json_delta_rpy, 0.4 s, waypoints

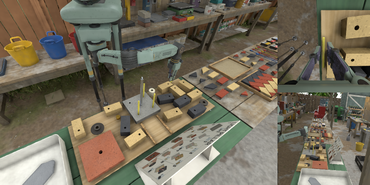R 355 550 74, 0 0 -100, 91 42 0, 19. Base. Camera 1145 189 715, -70 9 -70, 12 99 1

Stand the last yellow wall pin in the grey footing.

{"arm": {"position": {"x": -0.5, "y": -0.9, "z": -40.3}, "rotation": {"roll": 0.2, "pitch": 0.1, "yaw": 0.0}}, "base": {"forward": 0.0, "left": 0.2, "turn_left": 0.0}}
